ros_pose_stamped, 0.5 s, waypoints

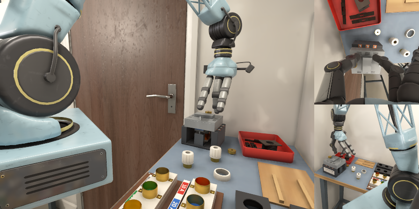R 622 13 151, -3 -1 -100, -90 -43 3, 33, tips 0 -29 176, 30 124 157, 0 27 178, -30 125 157. Camera 88 -397 264, 53 83 -17, 84 -54 0
pose: {position: {x: 0.6219, y: 0.0133, z: 0.1506}, orientation: {x: 0.845, y: -0.535, z: -0.008, w: 0.012}}
gripper: {position: 0.0327}
thumb: {thumb_x: 0.0000, thumb_y: -0.0291, thumb_z: 0.1759}
index: {index_x: 0.0303, index_y: 0.1244, index_z: 0.1570}
middle: {middle_x: 0.0000, middle_y: 0.0269, middle_z: 0.1781}
ring: {ring_x: -0.0303, ring_y: 0.1248, ring_z: 0.1569}

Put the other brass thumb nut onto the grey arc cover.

pose: {position: {x: 0.6109, y: -0.0261, z: 0.1376}, orientation: {x: 0.892, y: -0.451, z: -0.008, w: 0.017}}
gripper: {position: 0.0331}
thumb: {thumb_x: 0.0000, thumb_y: -0.0294, thumb_z: 0.1759}
index: {index_x: 0.0303, index_y: 0.1247, index_z: 0.1567}
middle: {middle_x: 0.0000, middle_y: 0.0271, middle_z: 0.1781}
ring: {ring_x: -0.0303, ring_y: 0.1248, ring_z: 0.1574}
